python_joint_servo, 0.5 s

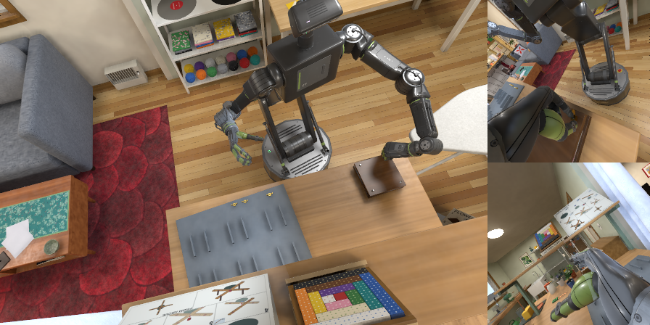R joints -24 26 72 142 86 -49 57, 317 -400 1209, 79 61 -8, 60 -73 32, 96, tips 15 -12 123, 21 106 124, 4 106 125, -13 107 122, -28 104 102. L joints 79 23 -84 48 115 -100 -116, 521 164 917, 1 0 -100, 78 63 1, 1, tips 16 -34 124, 16 -56 124, 6 -44 70, -10 -41 62, -21 -39 57. Torso joints 444. Base. Camera 813 -540 2226, -42 7 -91, 44 89 -14
right.servo_j([-0.416, 0.460, 1.258, 2.486, 1.502, -0.854, 0.997])
right.gripper.move(0.096)
right.move_thumb(0.015, -0.012, 0.123)
right.move_index(0.021, 0.106, 0.124)
right.move_middle(0.004, 0.106, 0.125)
right.move_ring(-0.013, 0.107, 0.122)
right.move_little(-0.028, 0.104, 0.102)
left.servo_j([1.378, 0.400, -1.472, 0.833, 2.001, -1.744, -2.018])
left.gripper.move(0.001)
left.move_thumb(0.016, -0.034, 0.124)
left.move_index(0.016, -0.056, 0.124)
left.move_middle(0.006, -0.044, 0.070)
left.move_ring(-0.010, -0.041, 0.062)
left.move_little(-0.021, -0.039, 0.057)
torso.move(0.444)
base.move(0.000, 0.000, 0.000)

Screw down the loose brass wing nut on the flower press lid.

right.servo_j([-0.416, 0.461, 1.258, 2.484, 1.504, -0.853, 0.997])
left.servo_j([1.378, 0.792, -1.505, 1.436, 1.952, -1.059, -0.961])
left.gripper.move(0.007)
left.move_thumb(0.016, -0.030, 0.124)
left.move_index(0.015, -0.062, 0.124)
left.move_little(-0.022, -0.040, 0.056)
